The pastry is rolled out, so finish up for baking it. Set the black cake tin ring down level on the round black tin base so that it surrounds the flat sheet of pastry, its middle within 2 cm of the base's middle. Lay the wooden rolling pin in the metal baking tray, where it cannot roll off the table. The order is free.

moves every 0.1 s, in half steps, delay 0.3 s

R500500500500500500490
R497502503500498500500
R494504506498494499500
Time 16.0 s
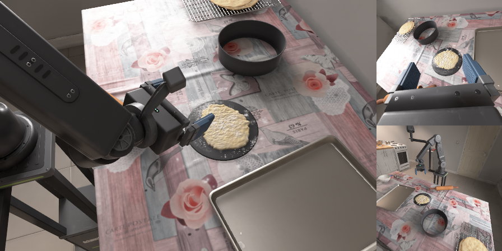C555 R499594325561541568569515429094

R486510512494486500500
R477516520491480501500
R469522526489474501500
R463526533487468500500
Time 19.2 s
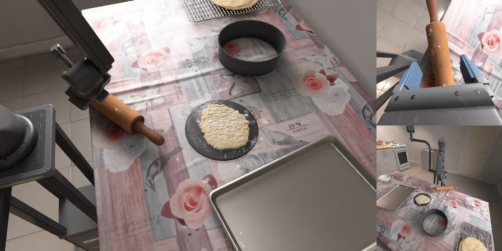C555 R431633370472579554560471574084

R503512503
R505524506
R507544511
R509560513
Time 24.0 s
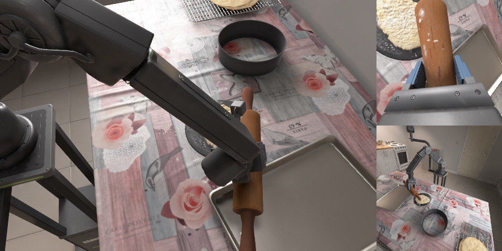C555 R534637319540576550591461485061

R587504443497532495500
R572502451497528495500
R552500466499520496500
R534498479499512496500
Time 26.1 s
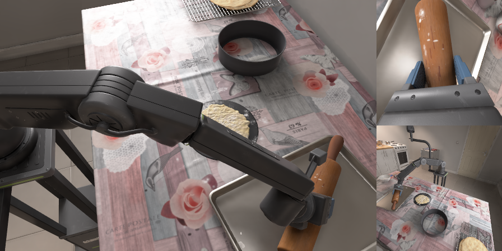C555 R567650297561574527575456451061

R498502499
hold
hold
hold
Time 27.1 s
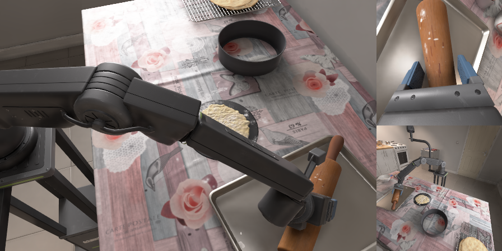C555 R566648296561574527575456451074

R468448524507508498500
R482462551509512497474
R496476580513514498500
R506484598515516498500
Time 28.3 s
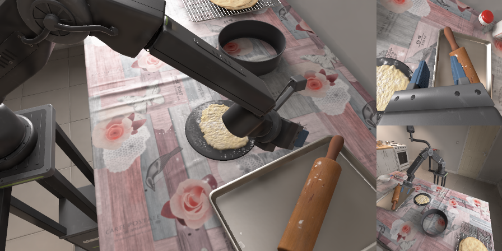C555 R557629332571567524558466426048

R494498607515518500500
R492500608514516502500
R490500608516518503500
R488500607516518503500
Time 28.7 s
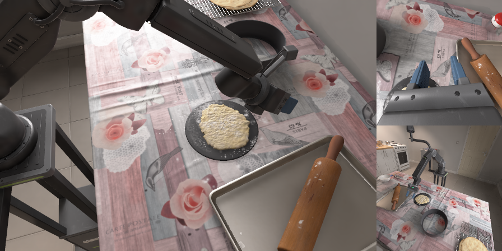C555 R556628355574564522547474416048

R486500607518518503500
R482504605518520503500
R483504595516518503500
R486504581513516504500
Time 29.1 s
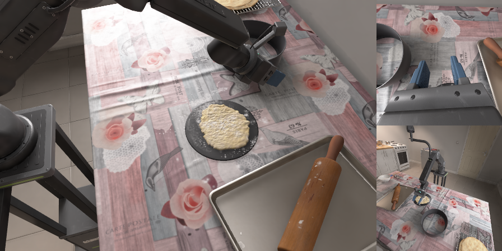C555 R554628378575563519536485408048

R489504557511512504500
R491504537508506502500
R495500517
hold
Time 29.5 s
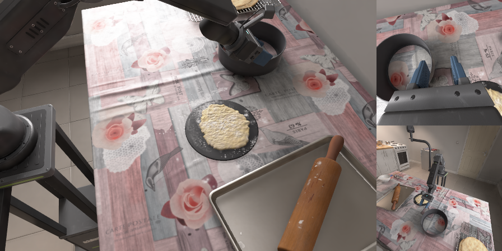C555 R551629398576563516523497403048

R500500500
hold
R502502499
R508510500
R516522501
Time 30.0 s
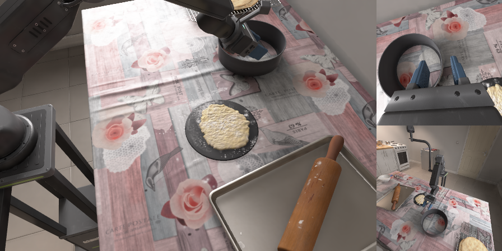C555 R549629403576563516521500402048

R527542502
R534554504
R534556506
R530548505500500500460
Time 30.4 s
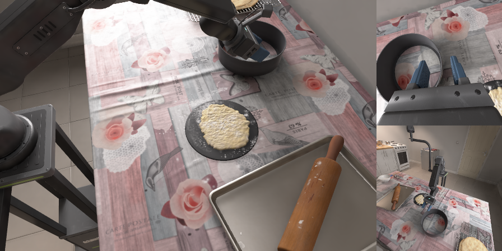C555 R552632403576563516521500402048

R522534505500500500460
R512520502500500500460
R506508502
R502502501500500500460
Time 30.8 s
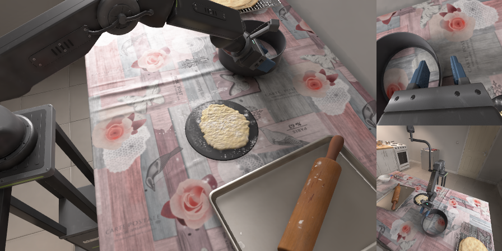C555 R559644404576564516520500402048

R500500500500500500463
hold
hold
hold
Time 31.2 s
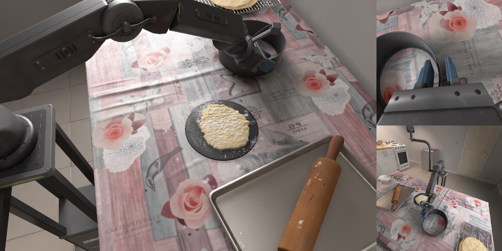C555 R560645405576564516520500402023

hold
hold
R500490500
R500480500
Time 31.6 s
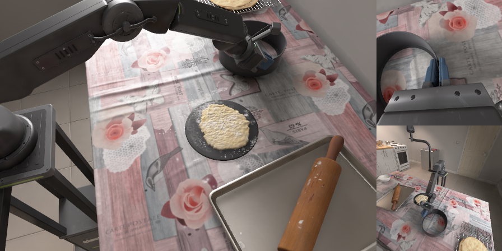C555 R560645405576564516520500402006

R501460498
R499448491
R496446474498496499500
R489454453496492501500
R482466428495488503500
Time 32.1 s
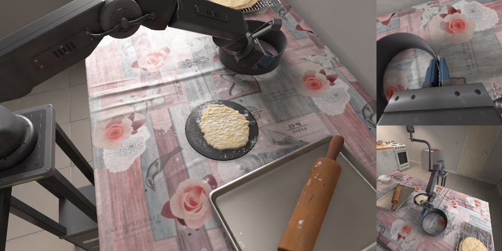C555 R560641404576564515520499402007

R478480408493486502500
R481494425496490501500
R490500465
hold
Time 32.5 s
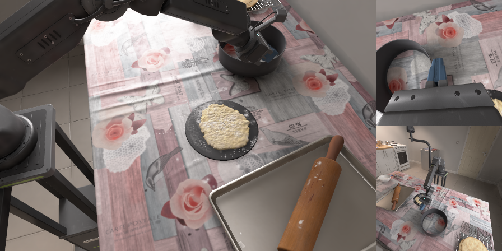C555 R558632397575564517524498403000

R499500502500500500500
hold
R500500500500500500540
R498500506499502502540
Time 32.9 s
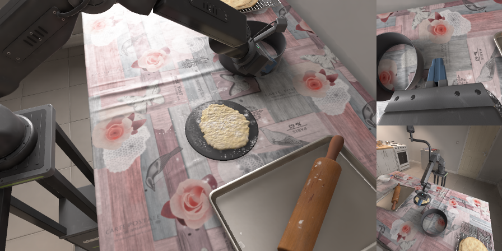C555 R555630385573565520530496405000

R498502514501504502540
R494502532500506506540
R490504547500508508540
R486504559501510511537
R484504560502510513500
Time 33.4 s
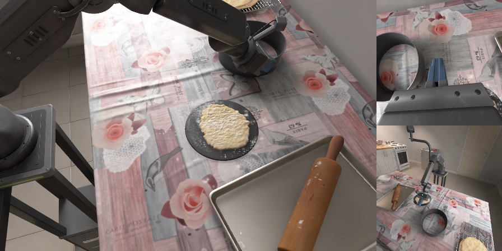C555 R555630387573565519529496404002

R485502548503508511500
R488502532502506507500
R495500515
R498502506
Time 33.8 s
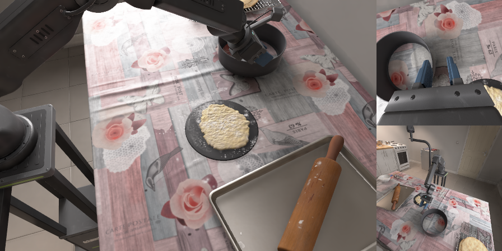C555 R552631398569571515522499403038

hold
hold
R506510500
R514524502
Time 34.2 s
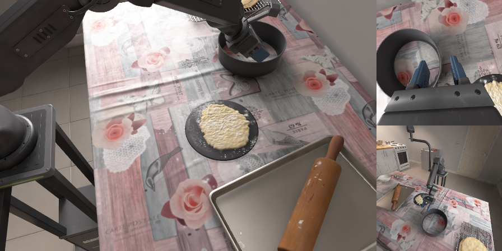C555 R551631402567573514520500402048

R522544503
R530556505
R530558505
R524550505500500500460
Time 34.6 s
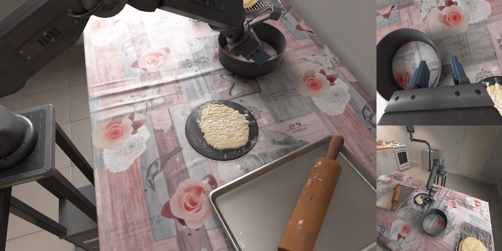C555 R553635402567573514520500402048

R516534503500500500460
R510520501500500500460
hold
R502502501
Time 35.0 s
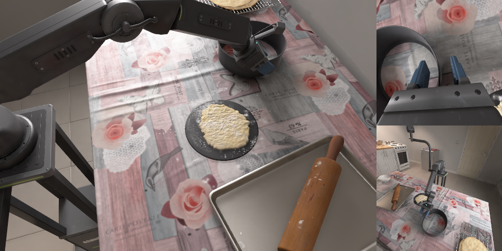C555 R558646403567573513520500402048

R500500500500500500462
hold
hold
hold
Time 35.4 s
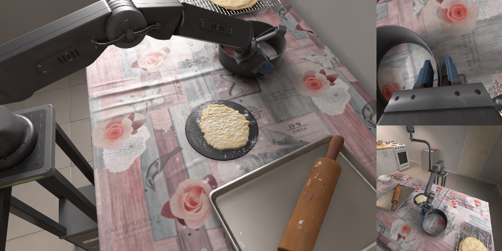C555 R559648404567573513520500402025

hold
hold
R500492500
R500482500
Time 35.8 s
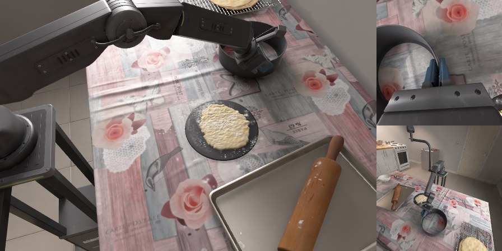C555 R559648403567573513520500402006

R500462500
R499448496
R492444479502504501500
R484450457502506501500
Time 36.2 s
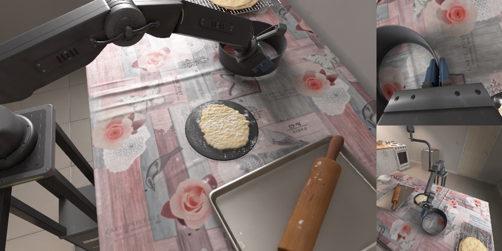C555 R559646403567573513520499402006

R472462435500510500500
R463478417500512500500
R455490407502514501500
R452494404502514501500
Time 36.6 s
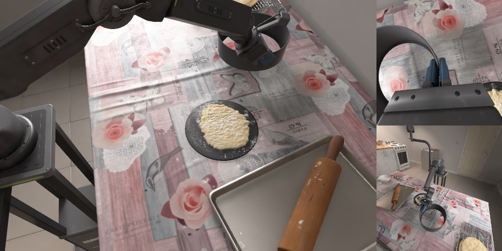C555 R556635397567573511517500401006

R452498406500514500500
R455502409500512500500
R457504414502512501500
R457504416501512502500
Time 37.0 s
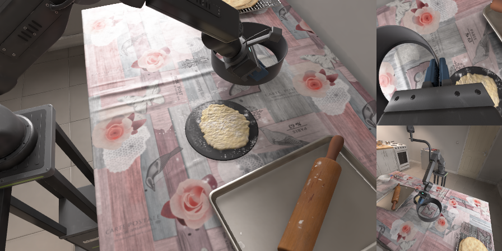C555 R547632377568573505508499400006

R459504421499512502500
R461506423500512500500
R460508425500512500500
R461508423500510500500
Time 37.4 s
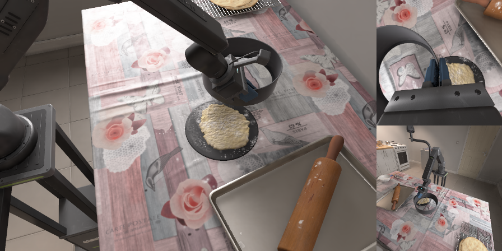C555 R538633359568573499500500400006

R459508421500510500500
R458510420500512500500
R460510427501512498500
R464510439502508499500
